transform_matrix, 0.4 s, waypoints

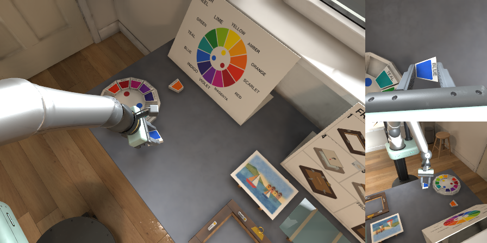R 579 71 71, 38 -23 -90, -41 -91 6, 42. Camera 457 -178 771, 29 30 -91, 76 -65 3
matrix: 0.830 -0.411 0.378 0.579 -0.348 -0.910 -0.226 0.071 0.436 0.056 -0.898 0.071; gripper: 0.042

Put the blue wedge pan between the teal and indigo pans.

matrix: 0.894 0.041 0.446 0.609 0.070 -0.996 -0.049 0.125 0.442 0.075 -0.894 0.072; gripper: 0.032
